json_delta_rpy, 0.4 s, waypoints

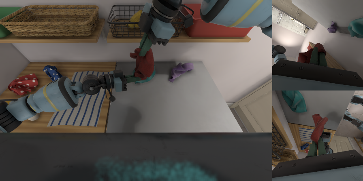R 462 -21 358, 9 36 -93, -93 -31 -21, 6. L 474 -10 209, 34 -93 -17, 89 37 -27, 4. Base. Head 0 54. Camera 129 0 578, 59 0 -81, 0 -100 0

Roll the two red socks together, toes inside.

{"right": {"position": {"x": -1.8, "y": 1.9, "z": -15.3}, "rotation": {"roll": 0.5, "pitch": -0.4, "yaw": 0.0}}, "left": {"position": {"x": 0.7, "y": -0.2, "z": -0.1}, "rotation": {"roll": -14.9, "pitch": 41.9, "yaw": 2.2}, "grip": 0.00}, "base": {"forward": 0.0, "left": -0.1, "turn_left": 0.0}}
